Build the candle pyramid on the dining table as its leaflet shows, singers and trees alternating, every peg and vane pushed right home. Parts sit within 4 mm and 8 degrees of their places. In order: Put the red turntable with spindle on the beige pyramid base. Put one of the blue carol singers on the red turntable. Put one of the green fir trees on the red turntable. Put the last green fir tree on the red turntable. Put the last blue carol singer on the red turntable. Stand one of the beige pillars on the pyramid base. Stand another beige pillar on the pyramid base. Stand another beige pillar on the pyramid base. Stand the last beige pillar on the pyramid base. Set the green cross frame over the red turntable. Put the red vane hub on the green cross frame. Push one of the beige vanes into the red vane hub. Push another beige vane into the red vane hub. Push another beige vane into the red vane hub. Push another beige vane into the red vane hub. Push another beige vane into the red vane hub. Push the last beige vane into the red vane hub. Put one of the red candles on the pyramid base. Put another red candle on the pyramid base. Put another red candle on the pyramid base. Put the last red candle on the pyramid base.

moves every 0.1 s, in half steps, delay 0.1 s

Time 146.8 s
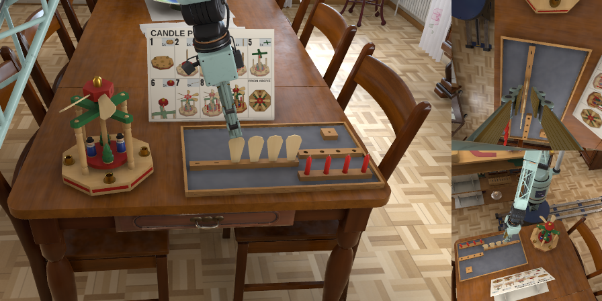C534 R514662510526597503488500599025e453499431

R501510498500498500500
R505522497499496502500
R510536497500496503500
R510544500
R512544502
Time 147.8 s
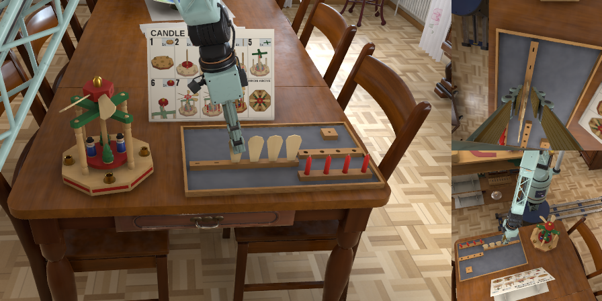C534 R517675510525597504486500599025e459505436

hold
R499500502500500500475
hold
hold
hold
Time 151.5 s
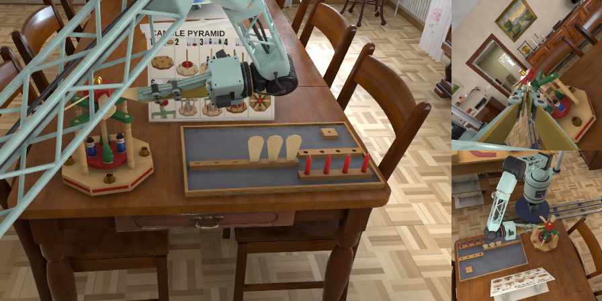C534 R458637504402515488505579561001e490540448

R487494500
R486498502
R486500502
R492500501
hold
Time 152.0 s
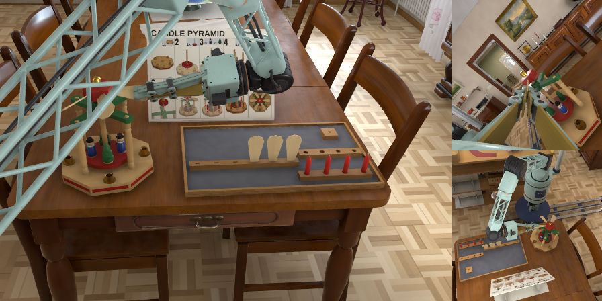C534 R455636504402515487504580560001e489539449

R500500500
hold
hold
R497498500500502497500
R492496501
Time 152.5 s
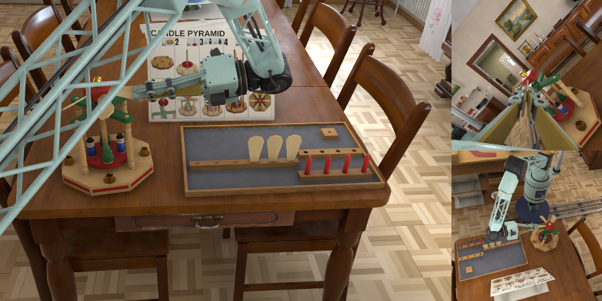C534 R455637504402515487504580560001e488539449

R489496501
R489500501500500497500
R492500501
R493500499500502500500
R494500495500508500500
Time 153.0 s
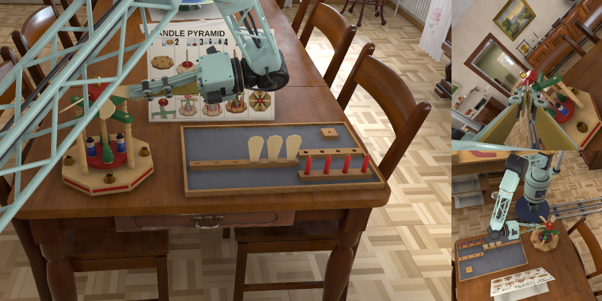C534 R452636505402517488507580560001e487537448

R496500486500518500500
R494500475501528498500
R495500468501538498500
R490498464500542497500
R489498466498540496500
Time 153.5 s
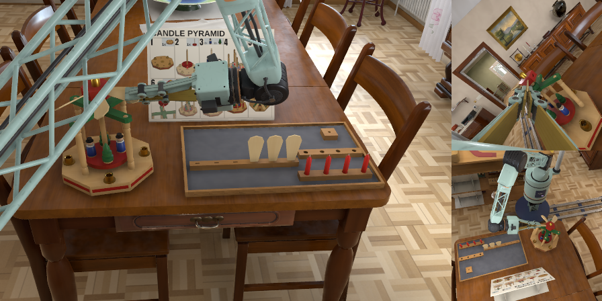C534 R450636501401515507516580558001e489529440

R485498468498538496500
R484500469500538497500
R481500469500538497500
R477500471497538498500
R474498474497538498500
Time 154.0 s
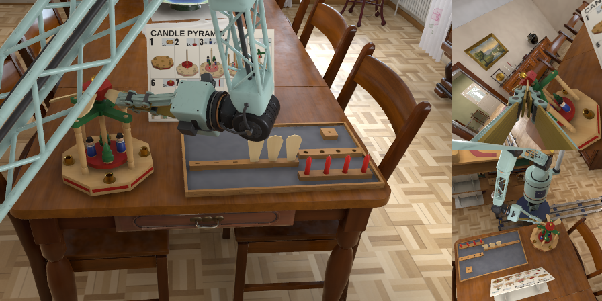C534 R447636492411515544537580548001e490514423

R473498476498538499500
R472500478498538499500
R472500480498536499500
R476500486498528499500
R483500492500520500500
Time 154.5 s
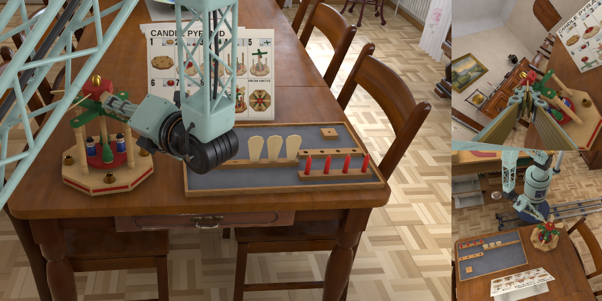C534 R440636486433516573553580530001e486505415

R491500495499508502500
hold
R500500500500498500500
hold
hold
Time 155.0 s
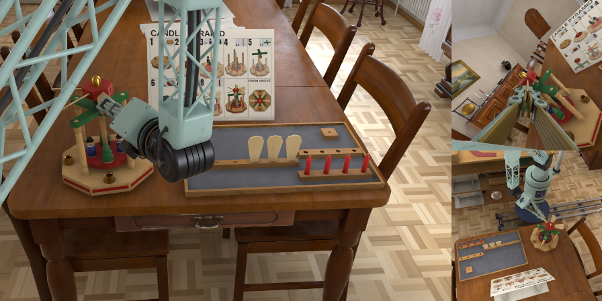C534 R437636485440517579555580525001e484504415

hold
hold
R499500502
hold
R499500502
hold
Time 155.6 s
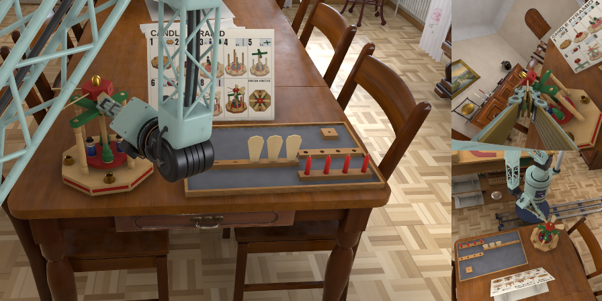C534 R437636485441517579555580525001e484504415

hold
R500500500500500500522
hold
hold
hold
hold
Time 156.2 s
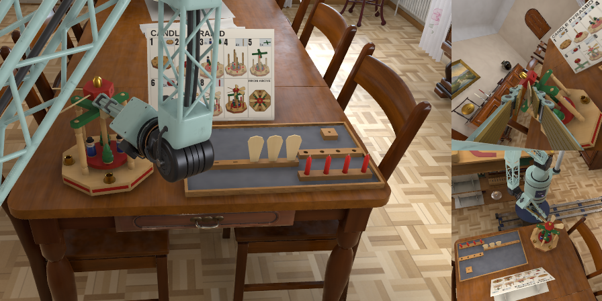C534 R437636485441517579555580525028e484504415

hold
hold
hold
hold
R509496489
R518494474
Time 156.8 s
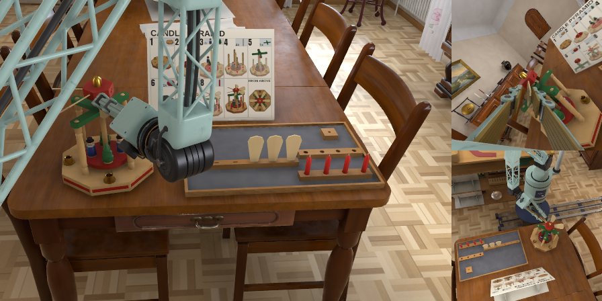C534 R437636485441517579555580525028e484504415

R531490458
R537492453
R546492455500496497500
R555496467498492493500
R572500486498480480500
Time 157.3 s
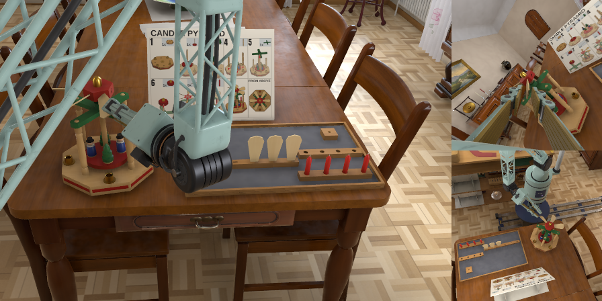C534 R447634475440517578556579525028e490502405

R590506502497468465497
R593508515496460456500
R582510522496458451500
R573510527495458448500
R569512532497458446500
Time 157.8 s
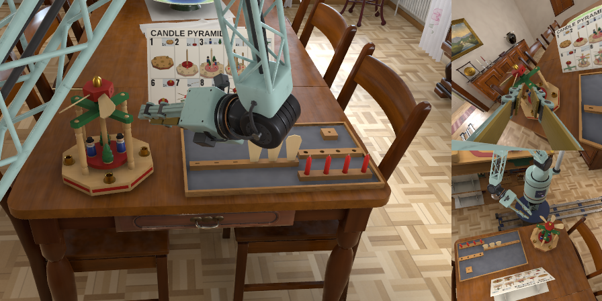C534 R468636476428540557568559544025e488496397

R567512535495460448500
R565512537495460448500
R565512537497460446500
R566514539498458445500
R565516541498458448500
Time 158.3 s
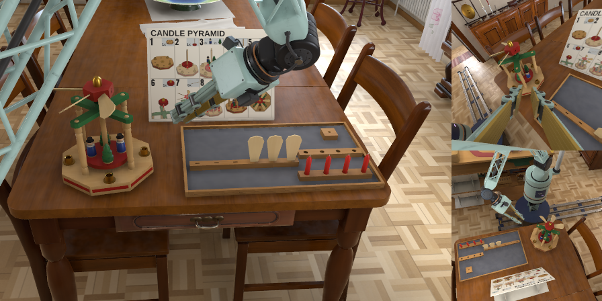C534 R486639486438574526563527573025e477494406

R563518543497458446500
R563518543497458446500
R560516543498458445500
R562520541498458445500
R562522541498458445500
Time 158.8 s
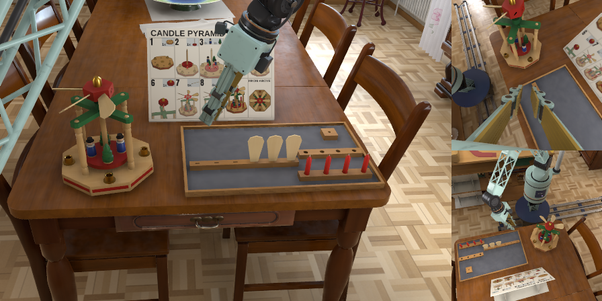C534 R502644496469595506537507592025e468495416

R560524543498456445500
R562526541498456445500
R563532543498458445500
R566538542499458446500
R562548541500466454500
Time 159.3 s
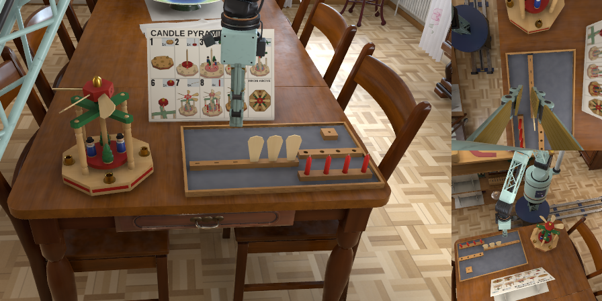C534 R519652506510599500501500600025e460498425

R554552535502476466500
R538546523502486478500
R520534511
R508516503
R502506501501500496500
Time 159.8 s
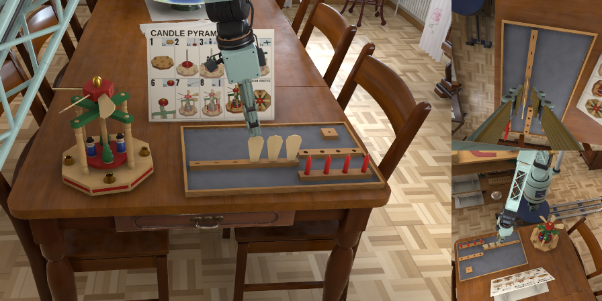C534 R527661511525597503489500599025e461502431

hold
hold
R502510501
R502522501
R507536501
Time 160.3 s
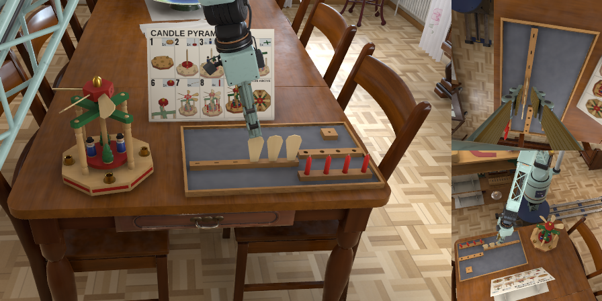C534 R527663511526596503489500599025e461503432

R512542502
R513544503
R510540500
R508528499
R506518499
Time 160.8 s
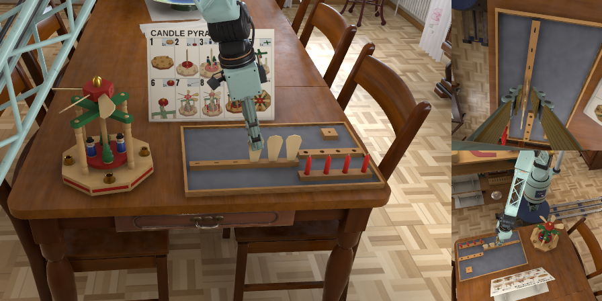C534 R530673511526597502489501599025e464509437

hold
hold
hold
R500500500501500498475
hold
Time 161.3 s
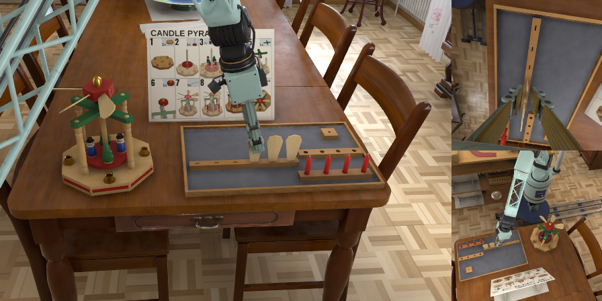C534 R530675512526596503489500599025e465510437

hold
hold
hold
hold
hold
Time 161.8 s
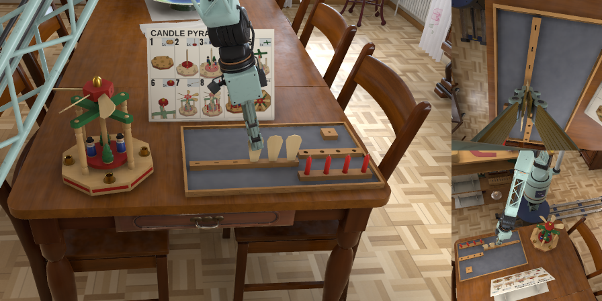C534 R530675512527596503489500599001e465510437

hold
R500484500
R500466500
R494448501500500503500
R487440497498504506500
R463432491489512520500
R437434489481522536500
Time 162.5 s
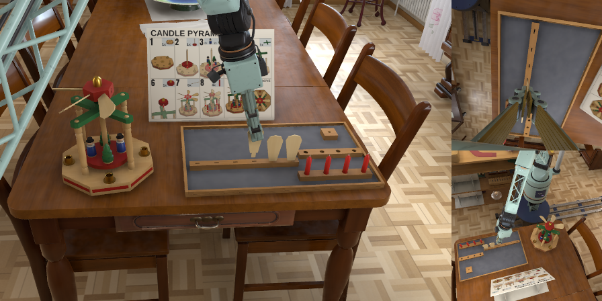C534 R528664511524597502490500600001e462504432

R422448486476528550500
R419464487472532557500
R419474487471534562500
R417474485470534563500
R417476485472534564500
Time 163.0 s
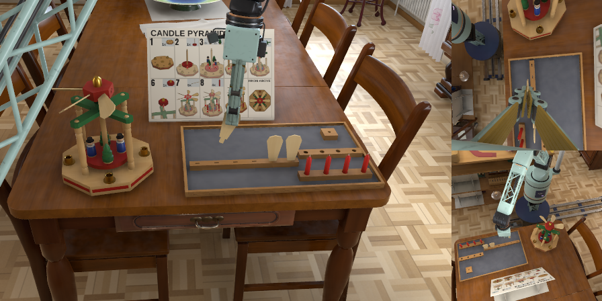C534 R509652507483597481512521597001e470512438

R416478487472534564500
R417478488472534564500
R416476490472534564500
R418474491472534564500
R418474494472536564500
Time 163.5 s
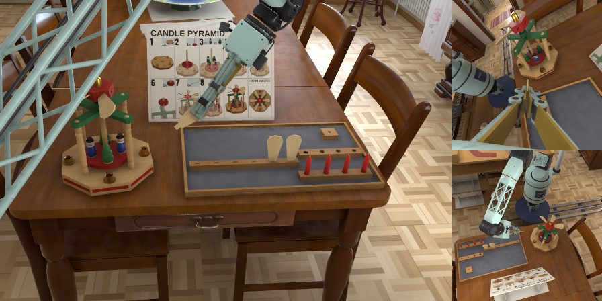C534 R487645504434570473521552583001e484529444

R419474499472536564500
R418472501473534560500
R415470504476530553500
R418474507483522540500
R435482507490514525500
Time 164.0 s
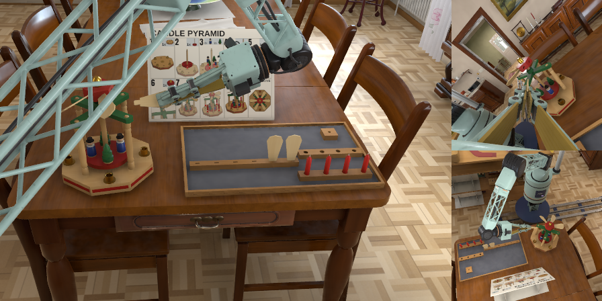C534 R466638503405527484512577563001e490538446

R458492505
R480498502
hold
hold
hold
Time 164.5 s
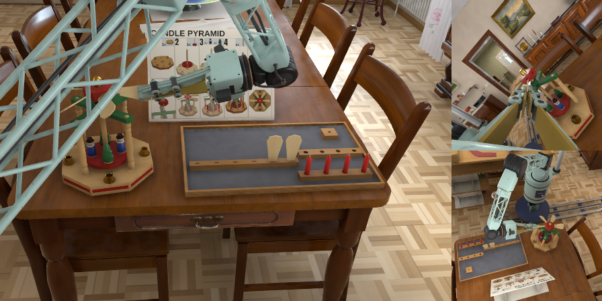C534 R458636504403520487508579560001e489537447

R496500499499502502500
R491498498498502503500
R487498500
R486500502
R487500500500498500500
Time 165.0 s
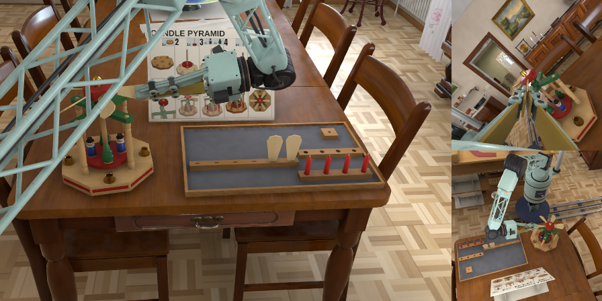C534 R456636504402518488508580559001e488537448

R492500501
hold
hold
R498500499
hold
